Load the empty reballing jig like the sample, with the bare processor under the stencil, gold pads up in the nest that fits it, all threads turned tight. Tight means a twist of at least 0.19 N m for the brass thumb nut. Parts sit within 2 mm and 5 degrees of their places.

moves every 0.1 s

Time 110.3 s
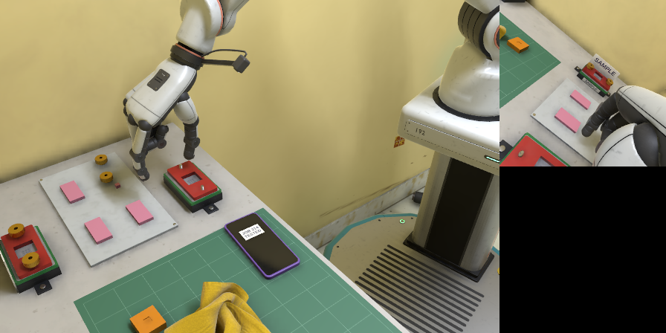C537 R459643445500600500423500437051t521518676i521618678m509562605r486557593l470556585e567521477

R482498503500497500500t500510486i500488488
R480498504500497501500t501507486i502488480
R480498503499497501500t500502493i502489483
R480498503499497501500t501505490i502492490
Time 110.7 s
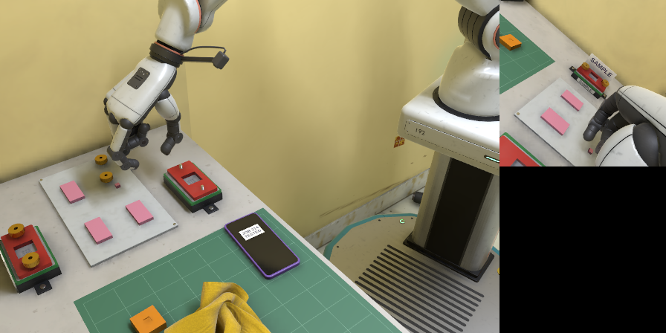C537 R451643446501600500426501433032t522528662i523601659m509562605r486557593l470556585e561526478

R480498504500497501500t502509492i501497497
R480498504500497501500t501506493i500498500
R481498503500497500500
R480498503500497500500
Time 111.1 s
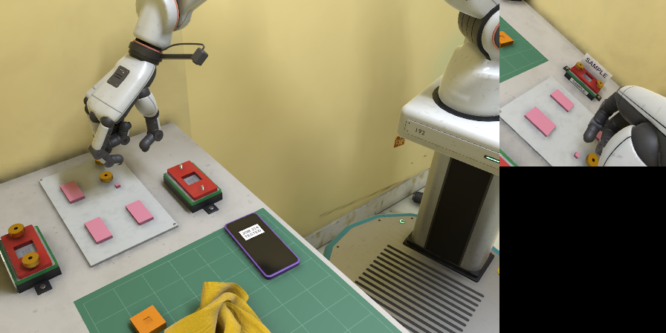C537 R442642448501600500429501429023t523535654i524597656m509562605r486557593l470556585e554534479

R481498503500497501500t500501500
R481498503499497501500
R483499503499497501500t501502500
R486502503500497501500
